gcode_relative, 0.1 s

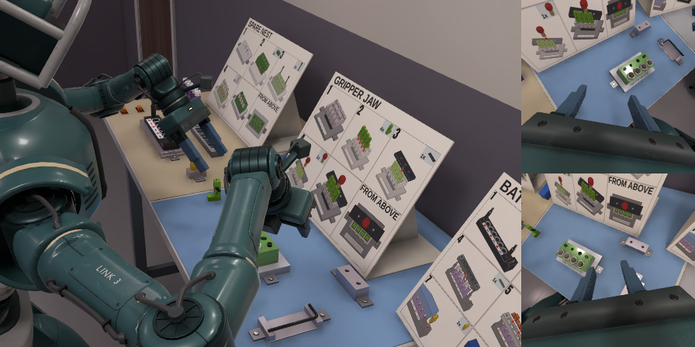R 431 -196 157, 48 39 -78, 64 -77 1, 45. L 399 105 151, 43 -45 -78, -73 -69 -1, 75. Base. Camera 39 -939 692, 36 81 -46, 92 -40 3

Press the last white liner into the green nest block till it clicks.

T2 G91 G1 X-0.9 Y2.4 Z1.2 A0.0 B0.0 C0.0 S89.9
